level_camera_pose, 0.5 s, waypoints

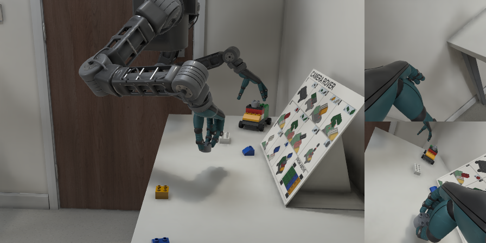R 71 365 1002, -1 100 0, 60 0 80, 27, tips 15 26 124, 24 68 125, 6 68 125, -10 40 61. L 332 409 1757, 1 100 0, -98 1 18, 96, tips 15 12 123, 21 -106 124, 4 -106 125, -13 -107 122. Base. Camera 449, 0 29 96, 100 -1 0
R518591500499600500560500580027t500500500i500500500m500500500r500500500 L583602689501600500402501518096t500500500i500500500m500500500r500500500 B500500500

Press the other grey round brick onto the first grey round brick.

R540583545499600501515500599012t500505499i500497499m500498499
